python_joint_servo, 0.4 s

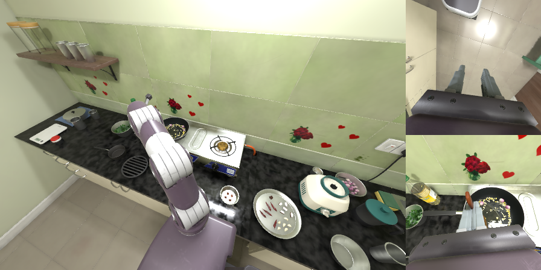R joints 33 25 39 56 -64 38 -92, 494 -620 341, 15 -76 -63, -97 -22 4, 4. L joints 6 11 33 111 0 21 0, 389 221 205, 7 1 -100, -11 99 0, 39. Torso joints 808. Base. Head -69 46. Camera -29 -75 865, 25 -65 -72, -93 -36 0
right.servo_j([0.578, 0.445, 0.684, 0.974, -1.120, 0.669, -1.599])
right.gripper.move(0.004)
left.servo_j([0.099, 0.189, 0.577, 1.929, 0.003, 0.372, 0.005])
left.gripper.move(0.039)
torso.move(0.808)
base.move(0.000, 0.000, 0.000)
head.move(-1.199, 0.798)

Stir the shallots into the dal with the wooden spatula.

right.servo_j([0.696, 0.723, 0.457, 0.800, -0.975, 0.632, -1.852])
right.gripper.move(0.000)
left.servo_j([0.098, 0.188, 0.577, 1.931, 0.001, 0.372, 0.007])
head.move(-1.196, 0.798)
